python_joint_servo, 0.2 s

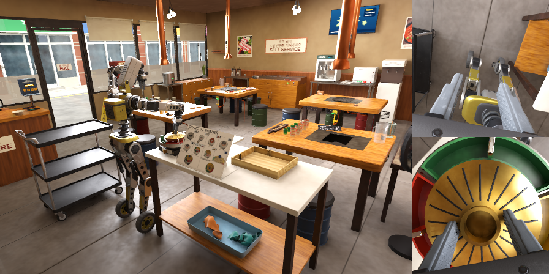R joints 70 114 -82 124 101 -89 -141, 186 -444 161, -23 13 -97, 49 87 0, 60. L joints -25 144 67 105 142 -97 61, 313 139 455, 0 0 -100, 0 -100 0, 46. Torso joints 475. Base. Camera -1112 -1986 798, 69 64 -33, 67 -74 -3
right.servo_j([1.224, 1.992, -1.430, 2.166, 1.755, -1.552, -2.469])
right.gripper.move(0.060)
left.servo_j([-0.443, 2.512, 1.168, 1.829, 2.487, -1.691, 1.071])
left.gripper.move(0.046)
torso.move(0.475)
base.move(0.000, 0.000, 0.000)

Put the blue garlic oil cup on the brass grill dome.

right.servo_j([1.229, 1.997, -1.408, 2.168, 1.769, -1.576, -2.468])
